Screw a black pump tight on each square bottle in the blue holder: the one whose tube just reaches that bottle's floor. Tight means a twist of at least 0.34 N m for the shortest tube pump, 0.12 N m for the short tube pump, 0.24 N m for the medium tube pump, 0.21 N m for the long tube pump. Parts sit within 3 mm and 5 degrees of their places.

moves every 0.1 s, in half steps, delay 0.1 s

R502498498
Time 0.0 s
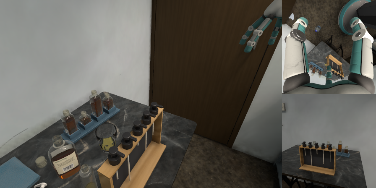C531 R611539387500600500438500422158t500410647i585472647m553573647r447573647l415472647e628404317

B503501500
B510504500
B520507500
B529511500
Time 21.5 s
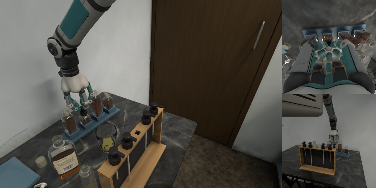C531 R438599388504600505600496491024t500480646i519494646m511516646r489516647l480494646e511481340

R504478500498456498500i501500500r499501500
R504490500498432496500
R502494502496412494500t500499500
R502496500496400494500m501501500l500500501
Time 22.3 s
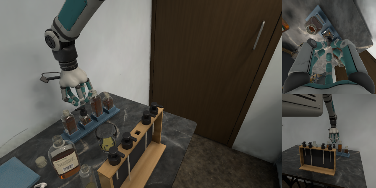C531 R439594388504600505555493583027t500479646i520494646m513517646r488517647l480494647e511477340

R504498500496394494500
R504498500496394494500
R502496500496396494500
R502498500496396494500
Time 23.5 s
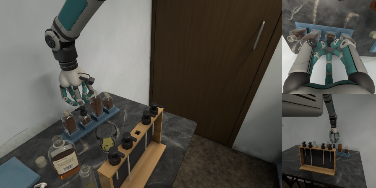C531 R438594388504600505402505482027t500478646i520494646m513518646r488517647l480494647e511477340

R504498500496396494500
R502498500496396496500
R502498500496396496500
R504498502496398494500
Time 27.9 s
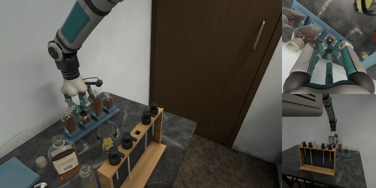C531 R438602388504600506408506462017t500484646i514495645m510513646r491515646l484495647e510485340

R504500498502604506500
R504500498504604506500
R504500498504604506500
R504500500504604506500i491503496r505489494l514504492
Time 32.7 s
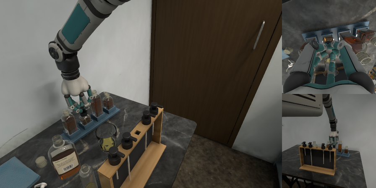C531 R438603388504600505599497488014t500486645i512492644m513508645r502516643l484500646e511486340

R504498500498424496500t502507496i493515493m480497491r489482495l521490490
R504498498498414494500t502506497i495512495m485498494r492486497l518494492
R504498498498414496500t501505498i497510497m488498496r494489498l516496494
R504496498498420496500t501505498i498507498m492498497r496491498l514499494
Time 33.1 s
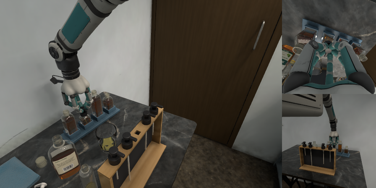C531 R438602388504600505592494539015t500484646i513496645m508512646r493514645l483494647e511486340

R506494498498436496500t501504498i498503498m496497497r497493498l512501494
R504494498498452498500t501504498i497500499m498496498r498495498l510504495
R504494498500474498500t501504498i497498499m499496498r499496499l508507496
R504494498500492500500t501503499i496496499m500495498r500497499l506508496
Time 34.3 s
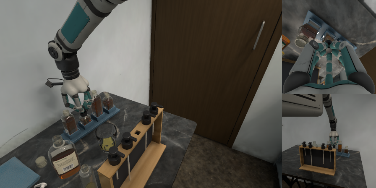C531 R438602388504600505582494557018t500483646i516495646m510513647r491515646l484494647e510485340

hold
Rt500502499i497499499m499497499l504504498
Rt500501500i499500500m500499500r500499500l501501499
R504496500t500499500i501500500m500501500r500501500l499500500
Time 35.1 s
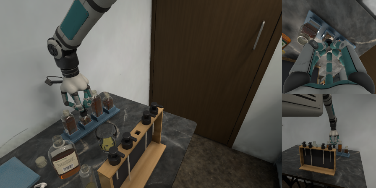C531 R438599388504600505582494557021t500482647i517495646m510515647r490516646l483494648e510483340

R494468506t500495500i505498500m503504500r496504500l495499499
R485478513498500502500t500492500i508497500m505507500r494506501l492498500
R477492519496500502500t500490500i510496500m506509500r493509501l490497500
R473500525496500504500t500492500i509497500m505508500l491498500
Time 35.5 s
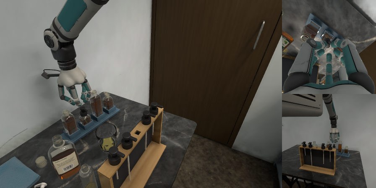C531 R435594390503600504582495557036t500474647i524492646m515520647r485521647l476492647e511484341

R477508521496500504500t500495500r497504500
R487510515496500504500
R498510504m501501500e518606495
Re512564495
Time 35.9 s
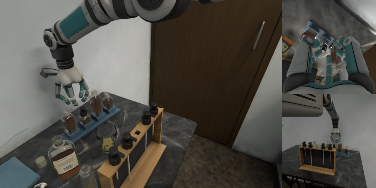C531 R431596394501600501582498557046t500469647i529490646m518525647r482525647l471491647e513500341

hold
hold
hold
hold
R506490498e486446507
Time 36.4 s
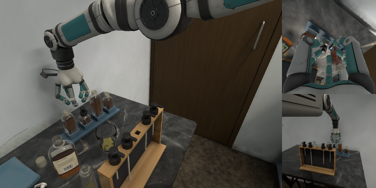C531 R431596394501600501582498557046t500469647i530490646m518525647r482525647l470491647e514508340

R512484493
R523480483502498498500
R535486474504492496500
R541490470504484496500
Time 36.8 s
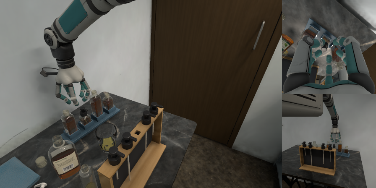C531 R433594391502600503581497558046t500469647i530490646m518525647r482525647l470491647e511490342

R544496466502472498500
R546502466498454498500
R546506468494434500500
R541512474492434502500
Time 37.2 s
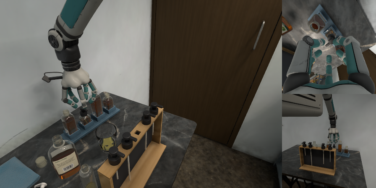C531 R442594385502600504562496578046t500469647i530490646m518525647r482525647l470491647e511471340

R531520480494448502500
R519534487496470502500
R510546496498488502500
R504550500498498500500
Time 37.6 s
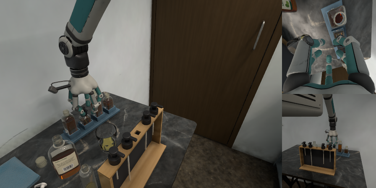C531 R447600381500600501534500594046t500469647i530490646m518525647r482525647l470491647e512467340

R500546502
R498538504500500500500
R498526504
R500514502
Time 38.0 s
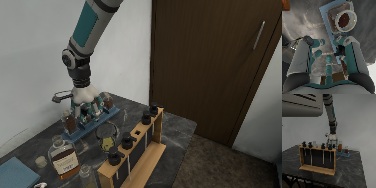C531 R447610381500600500533500594046t500469647i530490646m518525647r482525647l470491647e511479341

hold
hold
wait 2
R502502500
R502506500
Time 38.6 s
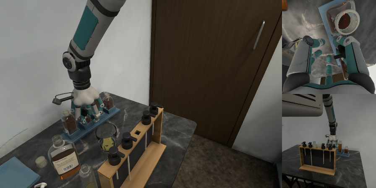C531 R447611381500600500533500594046t500469647i530490646m518525647r482525647l470491647e511479341

R502508500
R502506500
R504506500
R504506500
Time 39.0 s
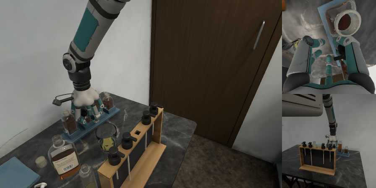C531 R446612381500600500533500594045t500469647i529490646m516525646r482525647l470491647e511481341

R502508500i501501501m503500501
R502508500
R504510500m505501502
Ri503502502
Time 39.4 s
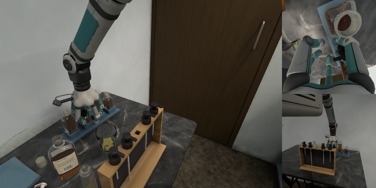C531 R446612382499600501533500594045t500469647i527489645m515525646r482525647l470491647e511482341

R504512500i504502502m507501502
Ri505502502m508501502
R504514500i506503503
R502514500m509502503
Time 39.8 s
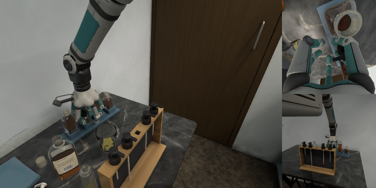C531 R446613382499600501533500594044t500469647i526489645m514524645r482525647l470491647e511482341

R502514500i508503503m510502503
R502516500i509504503m511502504
R502518500i510504503m513502504
Ri511504503m514503504
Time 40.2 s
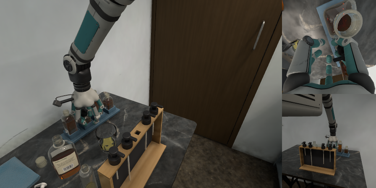C531 R446613382499600501533499594044t500469647i525489645m514524645r482525647l470491647e511483341

R502520500i512505504
R502522500i513505504m516503505
R502524500i514506504m517504505
R502526500i515506504m518504505
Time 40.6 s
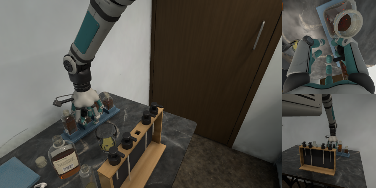C531 R446613382499600501533499594044t500469647i525489645m514524645r482525647l470491647e511483341

Ri516506504m519504505
R502528502i517507505m520504506
R500530502i518507505m521505506
R500532502i519508505m522505506
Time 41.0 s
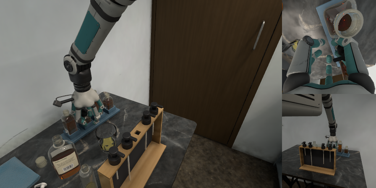C531 R446613382498600502533499594044t500469647i525488645m514524645r482525647l470491647e511483341

Ri520508505m523506506
Ri521508505m524506506
Ri522509505m525506506
Ri523509505m526507506
Ri524510505m527507506
Ri525510505m528507506
R500530500i526510505m529507506
R504526498i527511505m530508506
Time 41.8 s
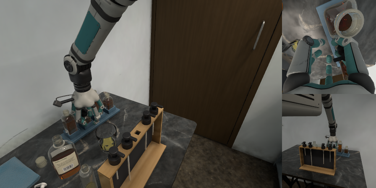C531 R446613382498600502533499594044t500469647i526489645m514524645r482525647l470491647e511483341

R508520496i527511505m530508506
R512514493i526511504m529508505
R512510493
R510506494m523507503
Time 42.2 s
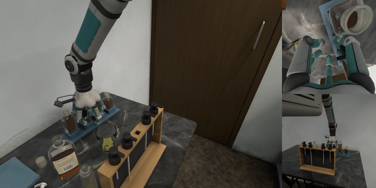C531 R448612380499600501533499594048t500469647i534492648m522526648r482525647l470491647e511480341

R508502496i516508501m520505502
R506496498i511505501m514505502
R506492498i506504500m510503501
R502486500i501503500m506502500
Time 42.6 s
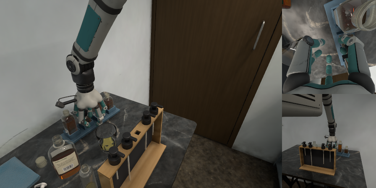C531 R450612378500600501533500594054t500469647i544496650m532528650r482525647l470491647e511476341

R502484502i497501499m502501499
R502480500i489496498m498499499
R504474500i486493498m489496498
R502468500i488494498m486496497
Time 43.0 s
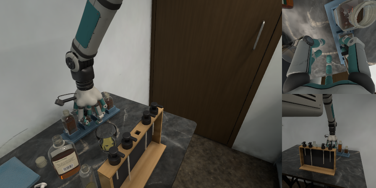C531 R450609378500600500533500594056t500469647i542498649m536529650r482525647l470491647e512473341

R504464500i492496498m486497497
R502460500i496498499m491499498
R504454500t500502500i497499499m494499499r501498500l502500500
R504430500t500505500i495501500m495496500r503496500l505501500
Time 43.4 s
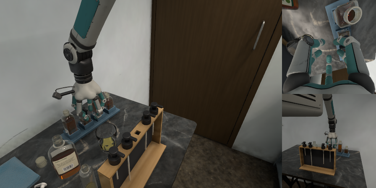C531 R450602378500600500533500594047t500469647i530491647m520525647r482525647l470491647e513467340

R504402500t500505500r503496500
R504386496500494500500t500504500i496501500m497496500r503496500l505502500
R509384488500490500500t500504499i495502498m497495498r503495498l505502498
R520396465500484500500t500511495i485505493m490487493r509487493l515505493
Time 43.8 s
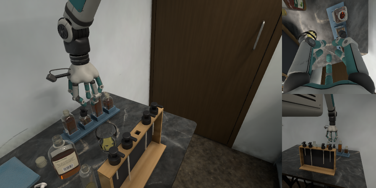C531 R451580378499600500531500595036t500475647i525492647m515521647r485521647l476492647e518447337

R535414438498476498500t500501499i499500499m499498499r501498499l502501499
R550448411498468498500t500497501i502499502m502503502r498503502l497499502
R557478395500462500500
R561496389500458500500i503499502
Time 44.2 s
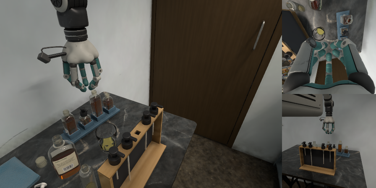C531 R457565366499600500515500599026t500478645i520493644m512517645r488516645l481494645e523432330

R561498387500456498500
R563500387498458498500
R563500387498460500500
R563500389498466500500
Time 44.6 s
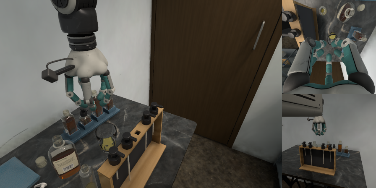C531 R470564341500600500483500599033t500475646i523492646m514520647r486520647l477493646e528421318

R561502391500472500500
R551508405500480500500
R542512424498488500500
R528518453498494498500
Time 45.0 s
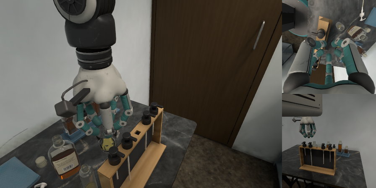C531 R482565318499600501462499593034t500475646i523492646m515520647r486520647l477493647e533415307

R517522475
R507516490
hold
hold
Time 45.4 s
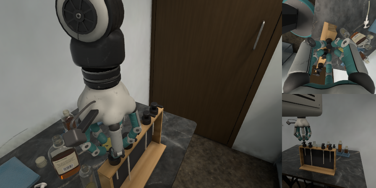C531 R486570311500600500460500592034t500475646i523492646m515520647r486520647l477493647e531416304

hold
hold
R502510504
R502522506
R502526504
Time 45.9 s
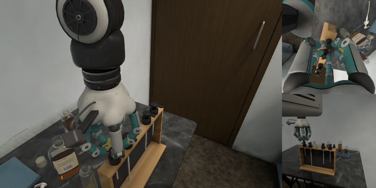C531 R486571311500600500460500592034t500475646i523492646m515520647r486520647l477493647e529417304

R502522502t500501500i499500500m499498500r501499500l502500500
R504512500t500504500i496501500m497496500r503496500l505501500
hold
Rt500504500i496502500m497495500r503496500l505502500
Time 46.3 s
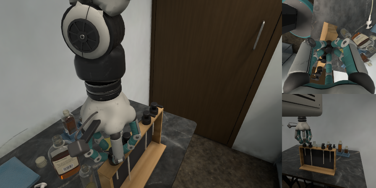C531 R486575311500600500460500592031t500476646i522493646m514519647r486519647l478493647e527419305

Rt500504500i495502500m497495500r503496500l505502500
Rt500504500m497495500r503496500l505502500
Rt500502500i495501500m499499499r503496500l501500500
Ri499500500m498498499r501499500l502500499
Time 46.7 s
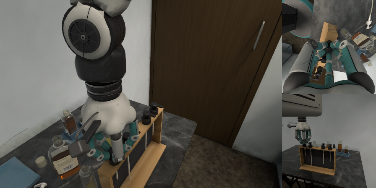C531 R486575311500600500460500592021t500481647i518494647m511514648r490514647l483495647e527419305

Rt500508496i489504494m492489493r507490494l513504493
Rt500516491i479508485m485480485r513482485l524507485
Rt500521487i472510479m482475479r518476478l530509478
Rt500517490i476509483m484479483r515480483l526507482
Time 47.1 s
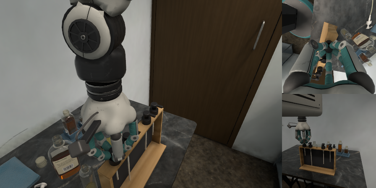C531 R486575311500600500460500592016t500483646i516494646m510512647r491512646l485495647e527419305

Rt500513493i481507488m487484488r512485488l521506487
hold
Rl521505487
R502496500i481508487m487484487
R502482500
R502462502
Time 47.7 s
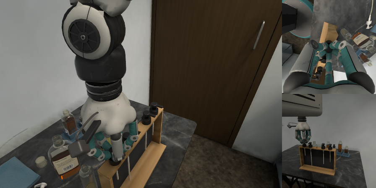C531 R486575311500600500460500592015t500483646i515494646m509512646r491512646l485496646e528418305

R504434502500496502500
R504412500500490502500
R504400500500480500500t500514492i479508486m487483486r513484487l522505486
R500402506500468498500t500516490i477509484m485480484r514481484l525506483
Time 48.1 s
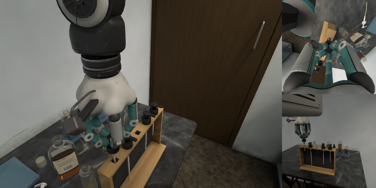C531 R486562311499600500457500590015t500483646i515494646m509512646r491512646l485496646e537411303

R495414528500456498500t500518489i474510481m483478482r516479482l527507481
R489432553500446500500t500519488i473510480m483478481r516478481l529507480
R482460581500436500500
R477484601500428500500
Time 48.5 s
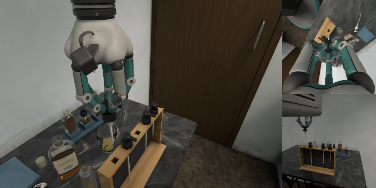C531 R484544317499600500431500573015t500483646i515494646m509512646r491511646l485496646e549404303

R475498607500422500500
R477500603502418500500
R479500599502416500500
R479498597502414500500
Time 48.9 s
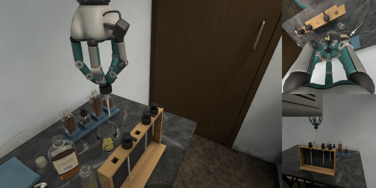C531 R478542342500600499401500517015t500484646i515494646m509512646r491511646l485496646e544408314

R479498597502414502500
R479498599502412502500
R479498601502410500500
R477498603502410500500
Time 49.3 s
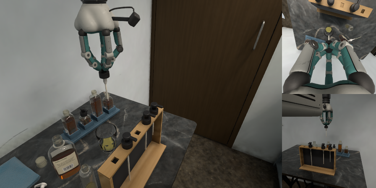C531 R474542360500600499408499462015t500484646i515495646m509512646r491511646l485496646e541413322

R475498609502412502500i473511480r517479481l529506480
R474498615502418502500
R474498619502424500500
R474500621500434500500
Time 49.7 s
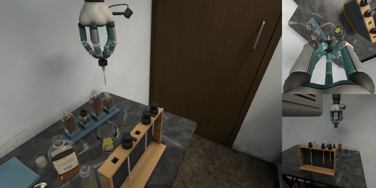C531 R467542387500600500456500410015t500484645i515495646m509512646r491512646l485496646e534426337

R474502619500446502500
R477514607502458502500
R482538579502472502500
R488554549502482502500
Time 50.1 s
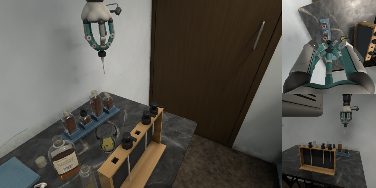C531 R462544409500600499489499401015t500484645i515495646m509512646r491512646l485496646e530439347

R497550520
R500534504t500517489i475511481m484479482r516480482l527505481
R502516498t500515491i477510484m486481485r514482485l525504484
Rt500512493i481509487m488484488r512485488l521502487
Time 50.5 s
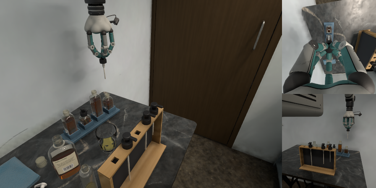C531 R460555416500600500497500400015t500484645i515495646m509512646r491512646l485496646e528450352

hold
hold
hold
hold
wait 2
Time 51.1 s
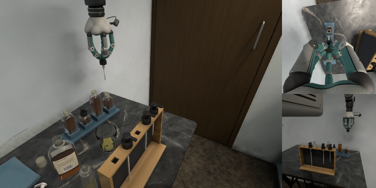C531 R460555416499600500497500400015t500483646i515495646m509512646r491512646l485495646e528450351

R502496498
R502496498500498500500
hold
R504498500500500500500
R504500500
R502506500
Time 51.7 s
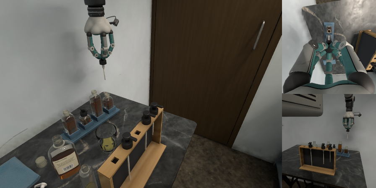C531 R460555416500600500497500400015t500483646i515495646m509512646r491512646l485495646e528449351

R502516498
R502536498
R502556498
R500568498
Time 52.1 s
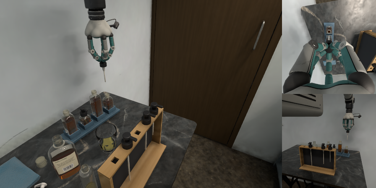C531 R460561415500600500497500400015t500483646i515495646m509512646r491512646l485495646e526454352

R500568498
R502564498
R502556500
R504544500
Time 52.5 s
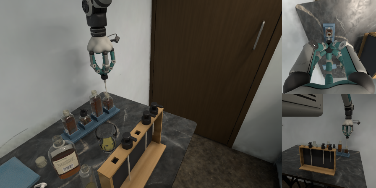C531 R459574415500600500497500400015t500483646i515495646m509512646r491512646l485495646e524461354

R504530500
R504514500
hold
hold
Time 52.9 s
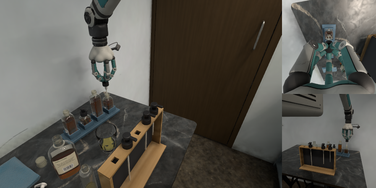C531 R460581415500600500497500400015t500483646i515495646m509512646r491512646l485495646e524466355

R502498498i480508486m489485489r513486488l522503486
hold
hold
hold
R502510500
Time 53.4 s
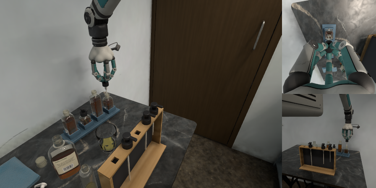C531 R459581415500600500497500400015t500483646i516495646m509512646r491512646l485495646e524466355

R502524500
R504538500
R504542500
R504538498
